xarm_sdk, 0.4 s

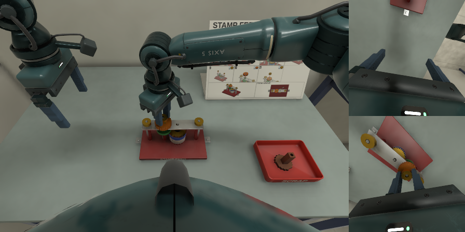R 423 34 128, 0 0 -100, -83 56 0, 26. L 390 244 221, 0 0 -100, -100 -2 0, 110. Base. Head 0 50. Camera 106 0 512, 64 0 -77, 0 -100 0
right.set_servo_cartesian([423.3, 34.1, 127.7, -179.9, 0.1, -124.2])
right.set_gripper_position(203)
left.set_servo_cartesian([390.4, 244.0, 221.2, 179.9, 0.1, -89.1])
left.set_gripper_position(850)
base.move(0.0, 0.0, 0.0)
head.move(0.0, 49.9)

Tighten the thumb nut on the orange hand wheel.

right.set_servo_cartesian([423.2, 34.2, 127.6, -179.9, 0.1, -174.2])
right.set_gripper_position(125)
left.set_servo_cartesian([390.3, 244.0, 221.1, 179.9, 0.1, -89.1])
